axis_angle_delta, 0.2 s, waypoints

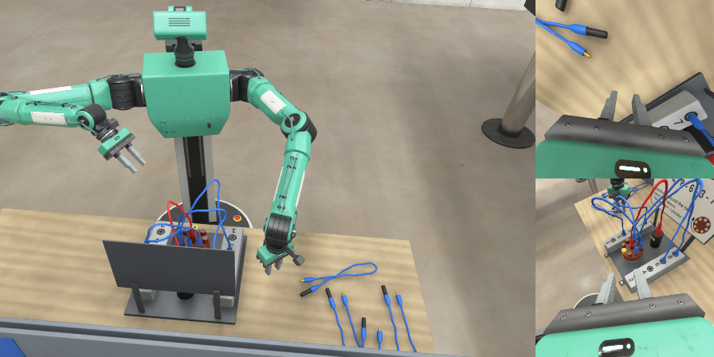R 467 -183 316, 44 60 -67, 81 -59 0, 34. L 777 222 96, -6 -3 -100, 42 -91 0, 28. Base. Camera 1588 13 1219, -73 16 -66, 18 98 4

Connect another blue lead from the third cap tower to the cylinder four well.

right position: -0.2 -0.2 -0.2; rotation: -0.38 0.33 0.86 0.6
left position: -0.2 2.7 -0.4; rotation: -0.25 0.42 0.87 15.6
base: 0.0 0.0 0.0
